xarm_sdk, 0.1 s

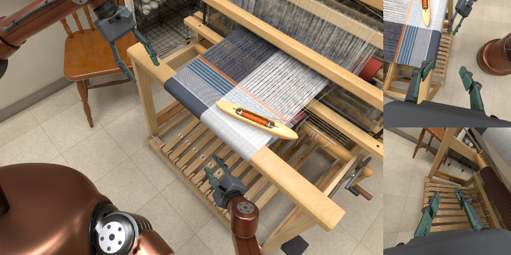R 475 -461 589, 81 30 -50, 58 -47 66, 45. L 665 -218 881, -22 -42 -88, -66 73 -19, 79. Camera 64 -396 1470, 55 2 -84, 5 -100 1
right.set_servo_cartesian([475.1, -461.4, 589.3, 126.9, -33.9, 87.3])
right.set_gripper_position(279)
left.set_servo_cartesian([665.5, -218.2, 880.8, -168.1, -25.8, -143.3])
left.set_gripper_position(484)

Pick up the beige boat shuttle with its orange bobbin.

right.set_servo_cartesian([442.7, -452.0, 648.8, 132.4, -34.9, 89.7])
right.set_gripper_position(360)
left.set_servo_cartesian([681.6, -237.7, 885.3, -167.4, -29.7, -138.6])
left.set_gripper_position(466)
